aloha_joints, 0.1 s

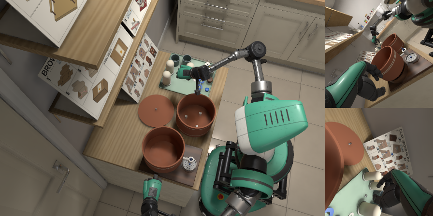R joints 149 69 -119 122 69 -83 34, 518 -319 166, 3 -45 -89, 99 12 -2, 10, tips 15 29 124, 16 65 125, 6 43 74, -10 40 66, -21 39 59. L joints 80 62 -24 82 120 -103 -60, 499 332 246, 18 -25 -95, -3 97 -26, 24, tips 15 -27 124, 24 -66 126, 7 -66 125, -10 -41 66, -22 -39 60. Torso joints 162. Base. Camera 396 550 1556, 12 -42 -90, -96 -27 0
[1.399, 1.091, -0.421, 1.424, 2.093, -1.805, -1.051, 0.25, 0.015, -0.027, 0.124, 0.024, -0.066, 0.126, 0.007, -0.066, 0.125, -0.010, -0.041, 0.066, -0.022, -0.039, 0.060, 2.603, 1.206, -2.074, 2.121, 1.196, -1.443, 0.596, 0.11, 0.015, 0.029, 0.124, 0.016, 0.065, 0.125, 0.006, 0.043, 0.074, -0.010, 0.040, 0.066, -0.021, 0.039, 0.059, 0.162, 0.000, 0.000, 0.000]

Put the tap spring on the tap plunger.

[1.400, 1.090, -0.421, 1.424, 2.092, -1.806, -1.050, 0.25, 0.015, -0.027, 0.124, 0.024, -0.067, 0.126, 0.007, -0.067, 0.125, -0.010, -0.041, 0.066, -0.021, -0.039, 0.060, 2.563, 1.218, -2.093, 2.013, 1.120, -1.470, 0.609, 0.11, 0.015, 0.029, 0.124, 0.015, 0.064, 0.125, 0.006, 0.043, 0.074, -0.010, 0.040, 0.066, -0.021, 0.039, 0.059, 0.162, 0.000, 0.000, 0.000]
